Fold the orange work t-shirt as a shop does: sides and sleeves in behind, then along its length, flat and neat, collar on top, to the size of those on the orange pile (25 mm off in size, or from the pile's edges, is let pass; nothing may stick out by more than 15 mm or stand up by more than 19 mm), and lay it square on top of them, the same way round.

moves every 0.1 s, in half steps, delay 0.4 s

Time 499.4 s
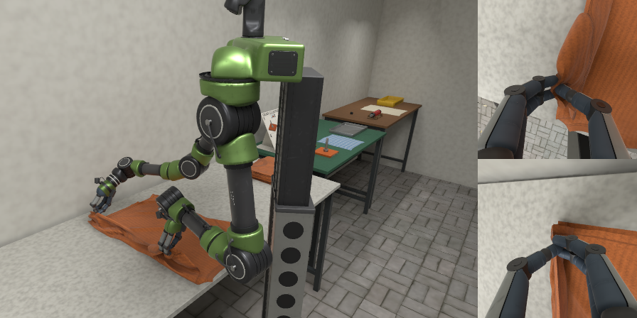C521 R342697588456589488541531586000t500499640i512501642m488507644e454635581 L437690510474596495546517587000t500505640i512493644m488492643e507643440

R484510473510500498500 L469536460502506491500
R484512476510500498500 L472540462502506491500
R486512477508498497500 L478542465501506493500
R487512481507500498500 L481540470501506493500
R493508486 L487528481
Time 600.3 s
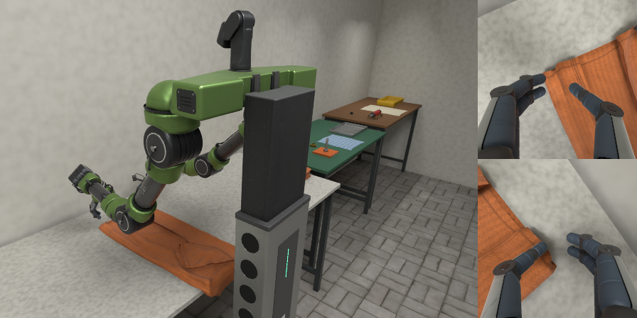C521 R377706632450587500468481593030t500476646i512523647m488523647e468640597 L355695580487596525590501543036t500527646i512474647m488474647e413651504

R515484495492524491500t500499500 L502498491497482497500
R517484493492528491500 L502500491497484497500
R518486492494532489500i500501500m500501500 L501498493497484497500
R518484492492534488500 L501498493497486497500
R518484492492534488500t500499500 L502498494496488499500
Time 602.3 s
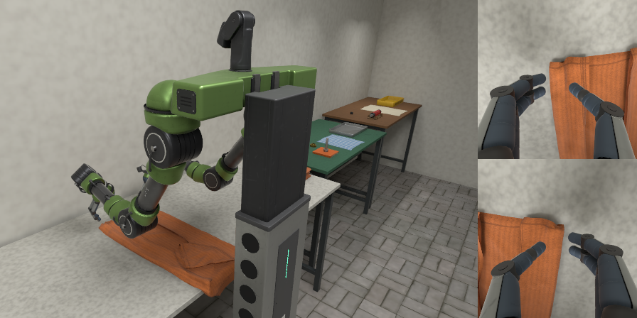C521 R390696628480598509540500592035t500473646i512525647m488525647e478651589 L355695577486598516575501566036t500527646i512474647m488474647e416654502

R502500501497500500500t500499500i500502500m500502500 L498500499500498497500t500501500i500499500m500499500
R502500504494502498500 L496502499500496494500
R500502506494504495500 L491504498498496493500m500499500
R500504506492506493500 L490506496497496492500
R500508506492506493500 L490510496496494489500
R499510507490506494500 L490514496495492488500
R500514506488506492500 L489518498495492488500
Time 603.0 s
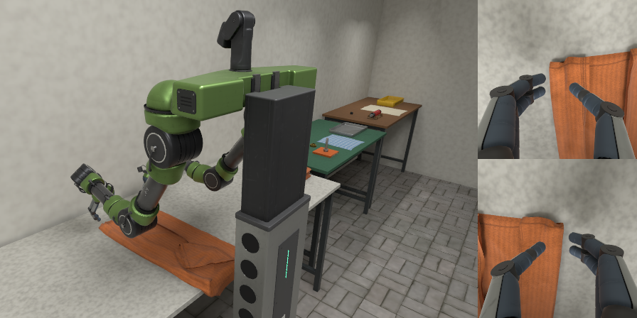C521 R391696628482598508542501591037t500472646i512526647m488526647e478651589 L355695577487598515575500566037t500528646i512474647m488474647e416653502

R499518507488508492500 L489522498493492486500
R502520507489508491500 L489524498495492485500
R502524507489508491500 L491526498496492486500
R502524504491506492500 L494526498496492489500
R503524503490506494500 L498526496496494489500
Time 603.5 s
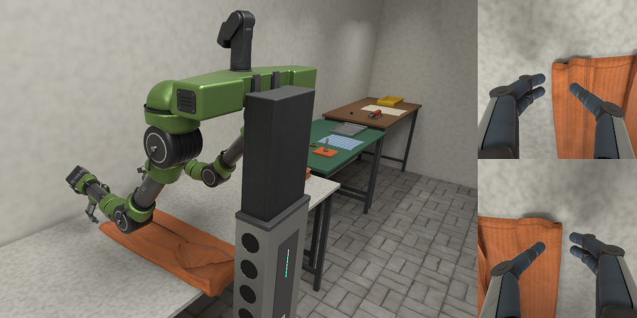C521 R390699630487599502546504589037t500472646i512527647m488527647e476648592 L353698576494599512572496570037t500528646i512473647m488473647e411650504

R503524500 L498526496
R503526500 L500526497
R504526498 L501526498
R503522500 L503522497
R501514498 L501514498
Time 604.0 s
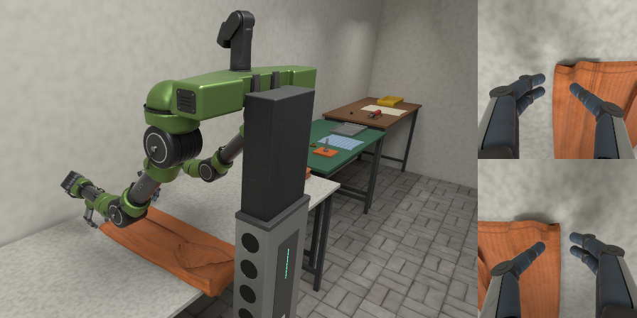C521 R390704631493600495551508585038t500472646i512527647m488527647e472644596 L351704576503600508567492574037t500528646i512473647m488473647e407647506

R501506498 L501506498
hold
hold
hold
R501500498
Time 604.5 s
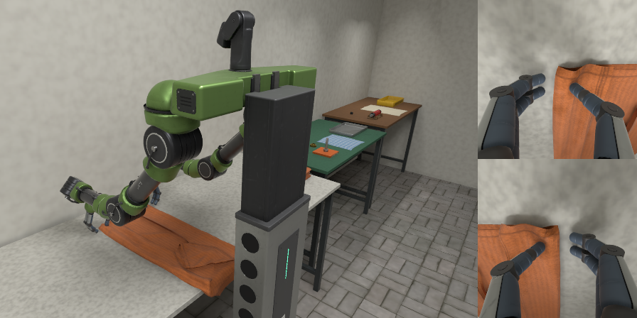C521 R391709631494600493552509585038t500472646i512527647m488527647e471643597 L351709576505600508567491574037t500528646i512473647m488473647e405645507

R501502498 L501502498
R501504498t500499499 L501504498
R501504498 L503506500
R501504498 L503506500
R501504498 L503506500
R501506498 L501506498
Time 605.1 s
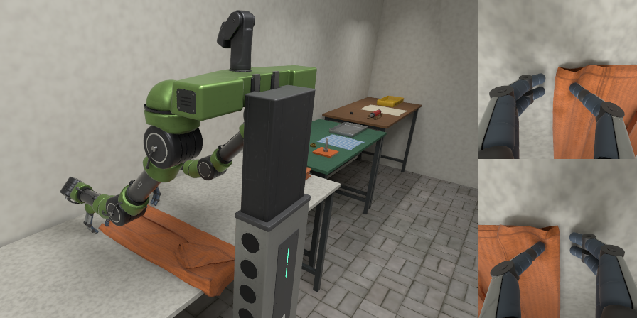C521 R391710631494600493552509585038t500472646i512527647m488527647e471643597 L351710576505600508567491574037t500528646i512473647m488473647e405645507

L501508498
Ri500498499m500498499 L503508500t500497499i500502500m500502500
R501506496t500506499i500493498m500494499 Lt500493498i500504499m500505499
Rt500513497i500488497m500489498 L504506501t500490497i500507498m500507498
Rt500519494i500485496m500485496 L503504500t500490497i500507498m500508498
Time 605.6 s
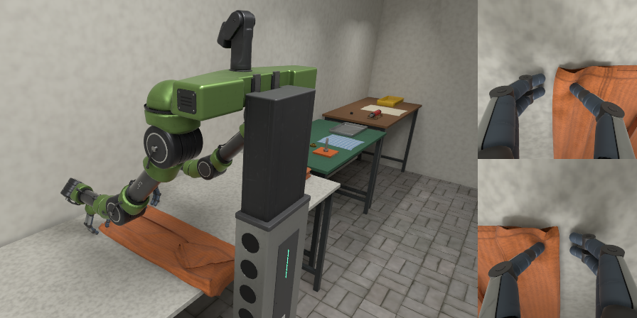C521 R391711631493600493552509585038t500471645i512527647m488527647e471643597 L351711576505600508567491574037t500528646i512473647m488474647e405645507

Rt500515495i500488497m500488497 Lt500489497i500509498m500509498
R503502497t500493503i500507502m500506502 L504500498m500507499
Rt500489506i500509504m500509504 L506502500i500506500m500505500
R501500496t500487506m500508503 Lt500510504i500495503m500494503
R501504496t500497502i500500501m500501501 L504504501t500506503i500496502m500495502
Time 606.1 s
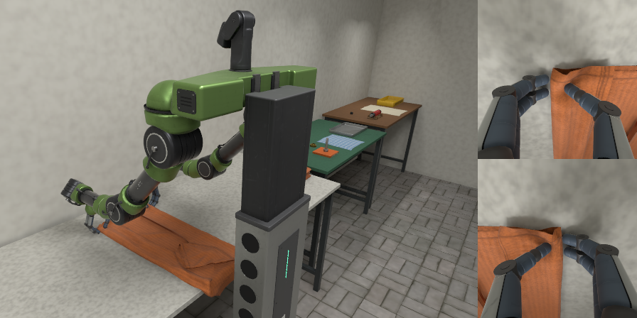C521 R390711631494600493552509585011t500485641i512514643m488514644e471642597 L351712576505600508567491574020t500518643i512480645m488481644e405645507

R501506496t500506498i500495499m500495499 L503506503t500501501i500499501m500499501
Rt500512496i500491498m500491498 Lt500503502i500496502m500496502
R501506496t500500501i500502501m500502501 Lt500504502m500496502
Rt500497501i500501501m500502501 L503506500t500502501i500498501m500498501
Rt500500501i500499500m500500501 L503506500t500495499i500503500m500502500
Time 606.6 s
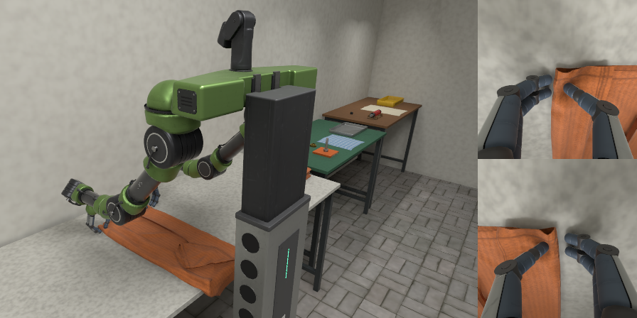C521 R390711631493600493552509585023t500478645i512519646m488519646e471642597 L351712576505600508567491574017t500518644i512484645m488484645e405645507

R501506496t500507498i500493498m500494499 L503504500t500488495i500509497m500508498
Rt500514494i500488495m500489496 L504504501t500480491i500515495m500515495
R501504496t500515493i500487495m500488495 Lt500481491i500515494m500515494
Rt500509497i500493498m500492497 Lt500492497i500508498m500507498
Rt500502501i500499501m500498500 L503500500t500498501i500503500m500502500
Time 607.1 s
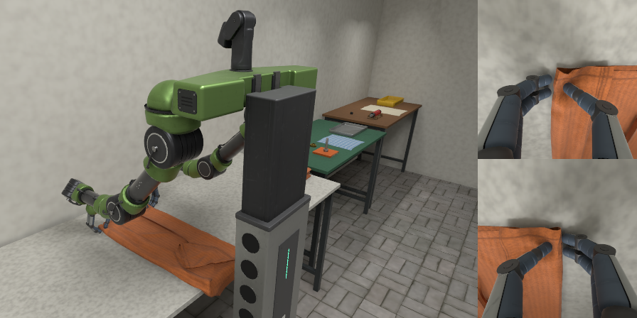C521 R390711630493600493552510585011t500485644i512513645m488513645e471642597 L351712577505600508567491574011t500514643i512486645m488486645e405645508

R504502498t500499502i500501501m500501501 L504502498t500501502i500501501m500500501
Rt500498502i500501501m500501501 L503506500t500503502i500499501m500499501
Rt500497502i500502501m500501501 L501508498t500504502m500498501
R503506497t500496503i500503502m500502502 Lt500504502i500498501m500497502
Rt500495503 Lt500504502i500497502
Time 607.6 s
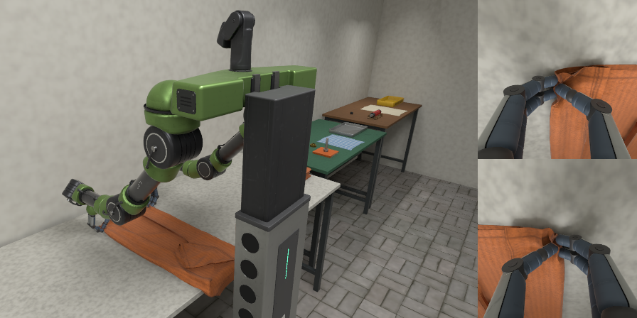C521 R390711630493600493552509585000t500493641i512507644m488508644e471643597 L351712577505600508567491574000t500506641i512492644m488492643e405645507

Ri500502501 L503506500t500504502i500496502
R501506496t500495502i500502501m500503501 Lt500505502i500495502m500495502
Rt500495503i500502501 L503506500t500503502i500497502m500496502
R501504496 L503506500t500497499i500501500m500501500
Rt500494504i500502501m500503502 L503506500t500490496i500506498m500505499
R501506496t500494503 Lt500489495i500508497m500507498
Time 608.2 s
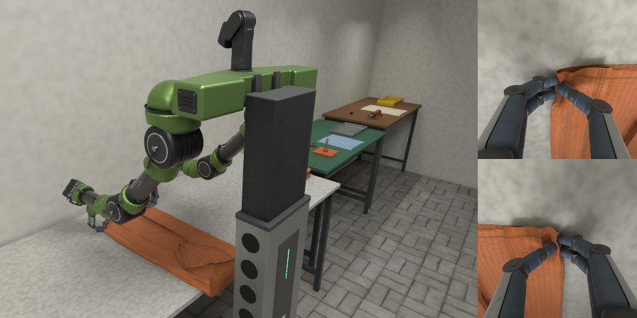C521 R390711630493600493552510585001t500491643i512510646m488509645e471642597 L352712577505600508567491574000t500509643i512492644m488492644e405645508

Rt500499501i500498499m500499500 Lt500484491i500513494m500512495
R501506496t500507497i500491497m500493497 L506504500t500483490i500514494m500513494
Rt500515492i500486494m500487494 Lt500478486i500518491m500517492
R501504496t500523486i500480490m500480490 L506504500t500477485i500519490m500518491
Rt500526483i500478488m500478488
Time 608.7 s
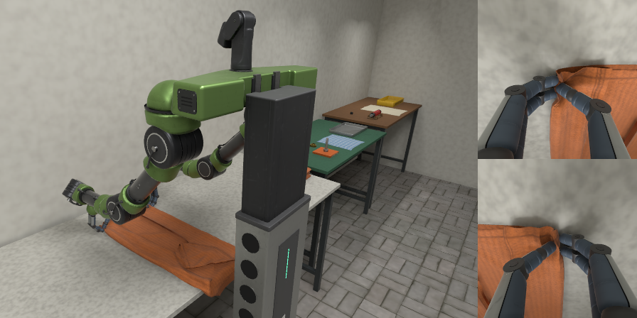C521 R390711630493600493552510585005t500490645i512512647m488512647e471642597 L352712577505600508567491574000t500507642i512493644m488493643e405645508

L504506501
R504504498
L503504500
R503506500
hold
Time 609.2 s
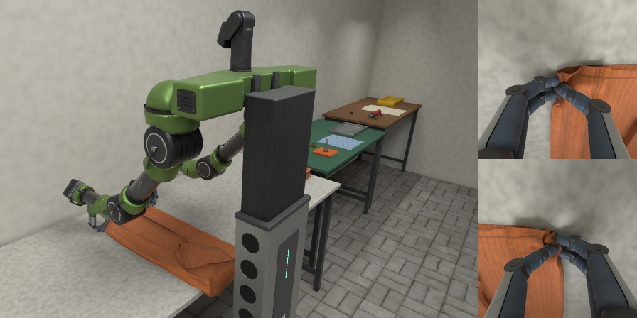C521 R389711629493600493552510585000t500495642i512506644m488506644e470643596 L352712578505600508567491574000t500506641i512495643m488495643e406645508

hold
L503506500
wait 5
L504504498
hold
hold
R504506498 L503506500
hold
hold
hold
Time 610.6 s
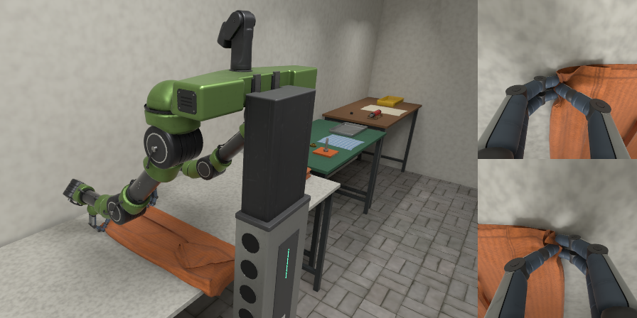C521 R389711629493600493552510585000t500495642i512506644m488506644e470642597 L352712578505600508567491574000t500506641i512495643m488495643e406645508

R504498498503500503500 L504496498505500504500
R507490498506498508500 L504486498508502509500
R508480497509496513500 L504476495512502513500
R510472495511496518500 L505466494514504515500
R508464494511496520500 L509460492515504516500
R509462492513496522500 L509458492518506519500
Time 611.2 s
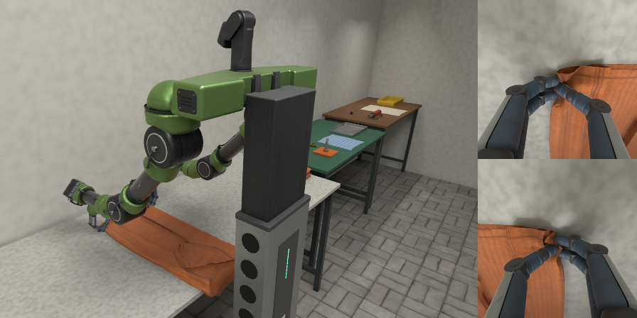C521 R389711629493600493552509585000t500495642i512506644m488506644e471643596 L352712578504600508567491574000t500506641i512495643m488495643e406645508

R511460494513494525500 L509458492521506518500
R512460492512494526500i500480489 L509460492523506520500
R512458492512492529500 L511458491523508520500
R513458491512492529500 L512458489524508521500
R515456492514492530500 L513456488524508521500
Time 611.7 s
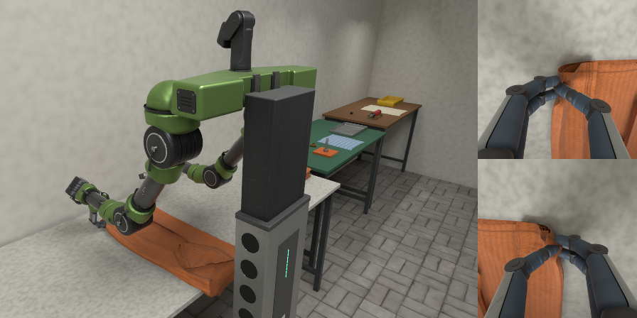C521 R390706629481598500549509587000t500495642i512505644m488506644e478651591 L353706577494598518570491571000t500506641i512495643m488495643e413652502

R516456490514492530500 L513456488526508522500
R516454490514490533500 L516456487526508522500
R518456489514490533500 L516456487527510524500
R519456487517488533500 L517456486527512524500
R520456486517488533500 L519456484527512524500
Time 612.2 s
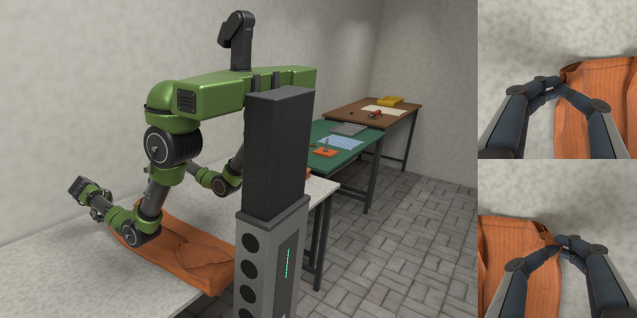C521 R392697627461592508542510590000t500495642i512505644m488506644e488658585 L355697576481592535575490566000t500506641i512495643m488495643e421659494

R520456486517486533500m500480489 L520456483526514525500
R522456484517486533500 L520456483526514525500
R523458486518486531500t500523485 L521458481526514525500
R524458484518486531500 L521460481526514525500
R524460484518486531500 L523462483526514525500
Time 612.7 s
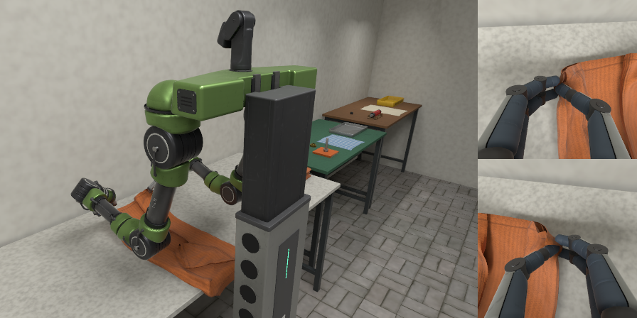C521 R396687625438577514531508595000t500495642i512505644m488506644e500663577 L358687573469577556582491557000t500505641i512495643m488495643e432664485

R523462483516484530500 L523462483525514527500
R523466486516484530500 L521464481523516525500
R523468486518484528500 L521466481520516525500
R523470486517484526500 L523468483519516524500
R523470486519484524500 L522470484517516526500
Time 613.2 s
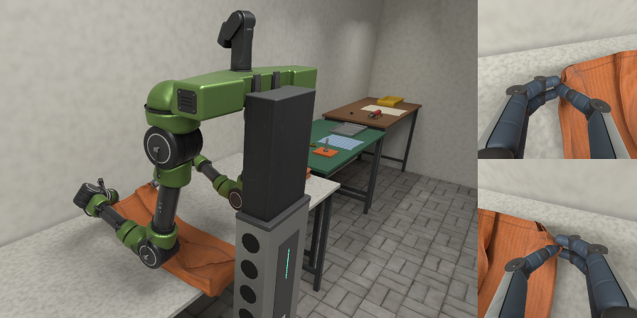C521 R399678622422561515521503598000t500495642i512505644m488506644e507666572 L362679570464561570588496548000t500505641i512495643m488495643e438666480

R522472484519484521500 L520472483516516524500
R523474486519484521500 L520474483516516524500
R520474486517484520500 L519476484516514522500
R520478486514486520500 L519478484514514520500
R519480487513488519500 L517480486513512519500
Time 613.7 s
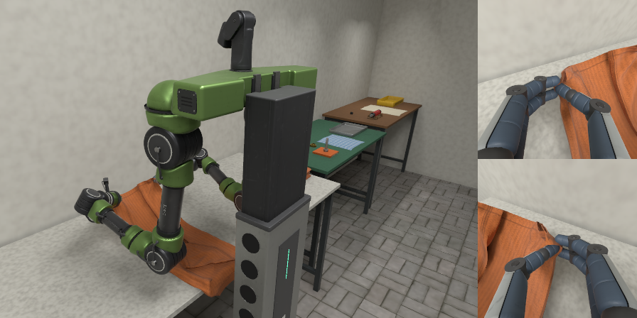C521 R404671619410543512510493599000t500495642i512505644m488506644e512667568 L366671567463543582592507538000t500505641i512495643m488495643e444667475

R519482487514488517500 L517482486511512518500
R518482489513490516500 L516484487513512516500
R515484492512490513500 L515486489509510513500
R511490494 L509490492508506509500
hold
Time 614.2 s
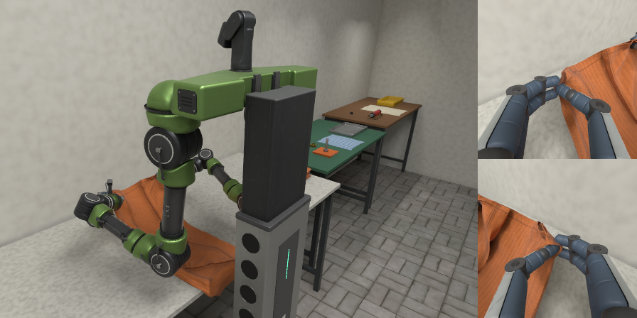C521 R408666616404527506501481598000t500495642i512505644m488506644e516668565 L370665564467526591594519529000t500505641i512495643m488495643e448668473

hold
hold
hold
hold
hold
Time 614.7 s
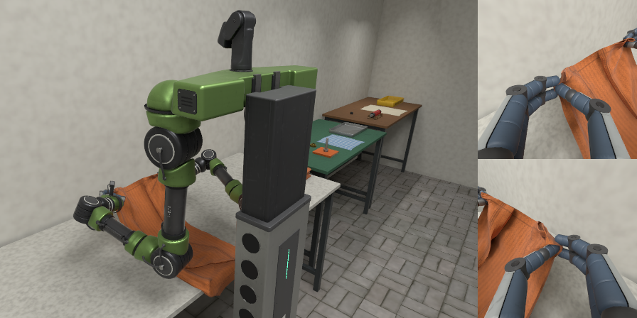C521 R410663615402520502497475597000t500495642i512505644m488506644e517668564 L372663563470519593594524525000t500505641i512495643m488495644e449668472

L500500500
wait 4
B495500500
B486500500
B474500500
B464500500
B455500500
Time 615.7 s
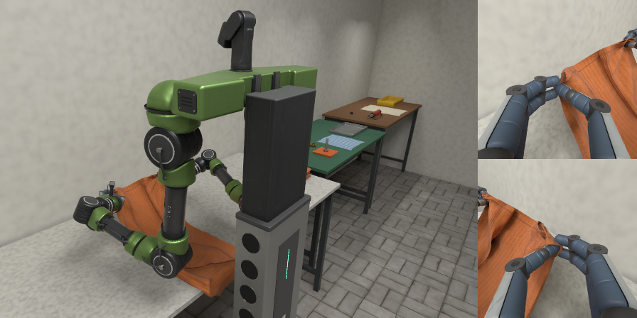C521 R410663615402520502497475597000t500495642i512505644m488506644e517668564 L372663563470519593594525525000t500505641i512495643m488495644e449668472

B448499500
B442499499
B437499499
B433500500
B431500500
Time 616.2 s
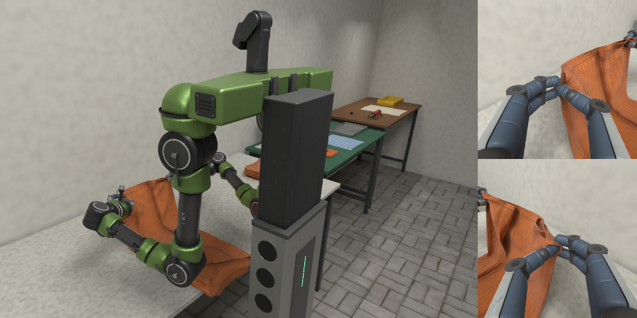C521 R424663604402520502497475597000t500495642i512505644m488506644e528668555 L386663552470519593594525525000t500505641i512495643m488495644e461668463

B431500500
B432499500
B435499500
B440499499
B447500499
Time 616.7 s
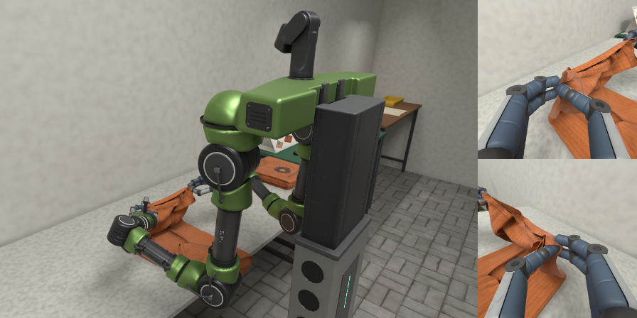C521 R452663583402520503497475597000t500495642i512505644m488506644e555668535 L414663531470519594594525525000t500505641i512495643m488495644e488668443

B454500500
B462500500
B471500500
B482500500
B492500500
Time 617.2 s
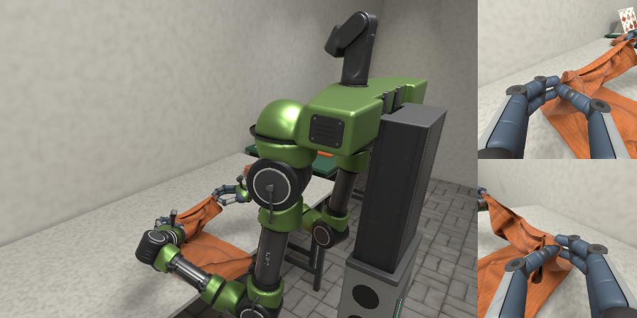C521 R478663564402519503498475597000t500495642i512505644m488506644e582668515 L440663512470519594594525525000t500505641i512495643m488495644e514668423

hold
hold
hold
hold
hold
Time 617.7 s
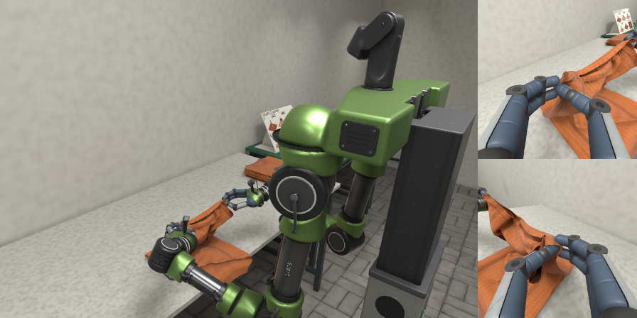C521 R487663557402519503498475597000t500495642i512505644m488506644e593668506 L448663505470519594594525525000t500505641i512495643m488495644e525668415

hold
hold
hold
hold
hold
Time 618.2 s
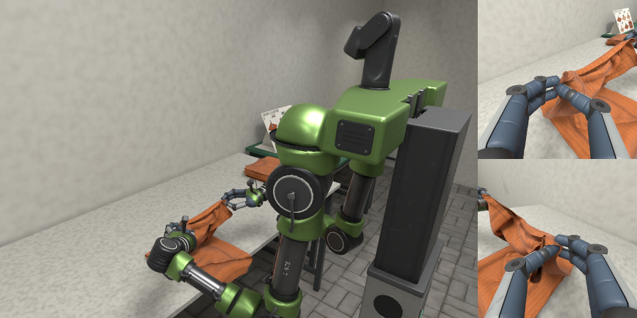C521 R487663557402520503498475597000t500495642i512505644m488506644e593668506 L448663505470519594594525525000t500505641i512495643m488495644e525668415

hold
hold
hold
hold
hold
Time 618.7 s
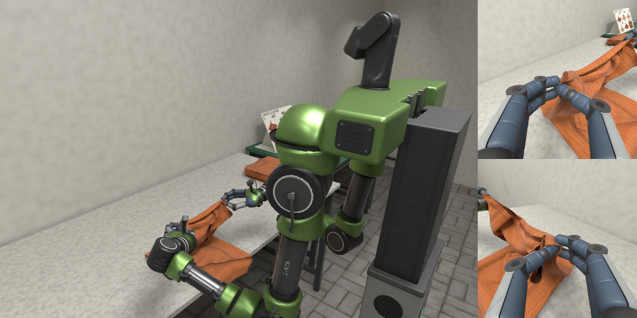C521 R486663557402520503498475597000t500495642i512505644m488506644e593668506 L448663505470519594594525525000t500505641i512495643m488495644e525668415

R503502497505496504500 L503502497502504504500
R504508495506494508500 L505506497505506510500
R505512494509490511500 L507512495508510512500
R505516491512488513500 L508516494508512515500
R505518491514486515500 L509518492510512516500m500518490
R506520490515484516500 L509520492510514519500
R506522490517484517500 L511522491511516520500
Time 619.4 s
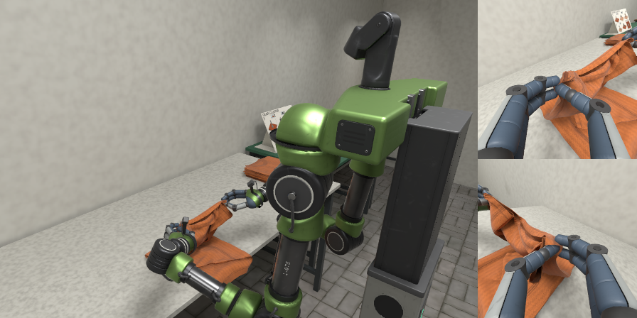C521 R487664557401517501496473596000t500495642i512505644m488506644e593668506 L448664505472516594593527523000t500505641i512495643m488495644e525668415

R508522488517484517500 L511522491512516523500
R508524488518482519500 L511524491513518525500
R509526487518480519500 L512526492513518525500
R510528488521480518500 L513528491510518525500
R509528487524480515500 L513528491508520528500
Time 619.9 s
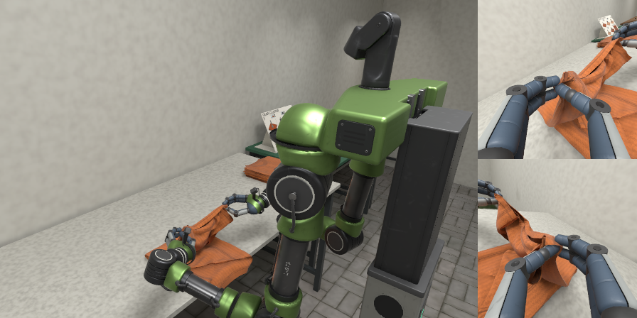C521 R487668555401506492490462592000t500495641i512505644m488506644e593668507 L450668504480506598591538516000t500505641i512495643m488495644e525668415

R510528485525480514500 L515528489505520528500
R510528485526480512500 L515528489504520530500
R512530484528480511500 L515530489504520530500
R512530484528480511500 L515530489502520531500
R512530484528480511500 L515530489501520530500
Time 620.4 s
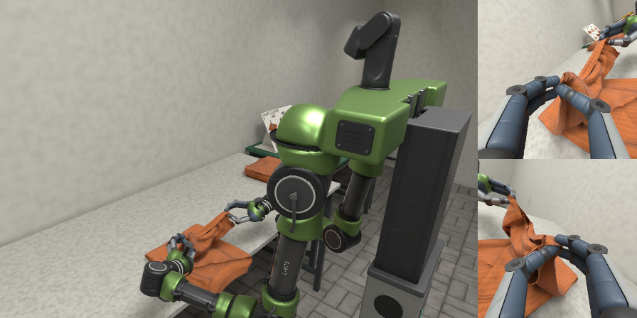C521 R489674552403496478483447583000t500495641i512505644m488506644e591667509 L453674502493496600584553508000t500505641i512495643m488494644e523668415

R512530484528480511500 L515528489501518530500
R512528486528482508500 L515528489499518528500
R512526486527484505500 L513526491498516527500
R513524488527486502500 L513526491495514527500
R513524488526488501500 L513524491495512524500
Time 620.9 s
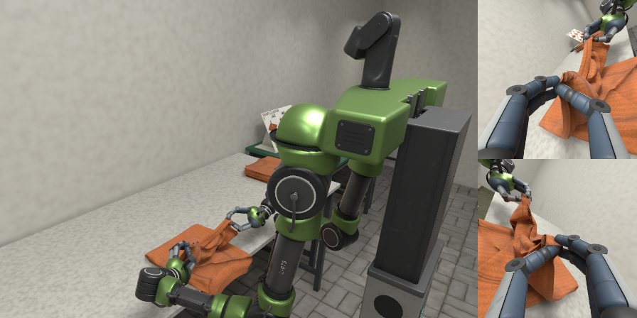C521 R491680549407494463477430568000t500496641i512504644m488506644e590667511 L456680500509494599571570498000t500505641i512495643m488494644e520667416

R512522489526488501500 L513522491493512523500
R512522489523488501500 L512520492494512522500
R509518492520490501500 L511518494494510519500
R508516494517492502500 L511516494496508517500
R505510494
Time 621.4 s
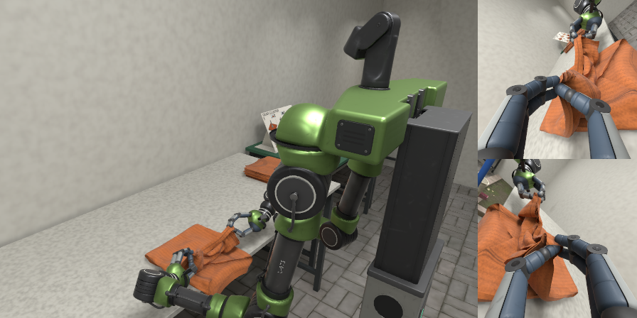C521 R494686546412499452473418550000t500496641i512504644m488506644e589667512 L459686498520499598556582490000t500505641i512495643m488494644e519667416

hold
hold
hold
hold
hold
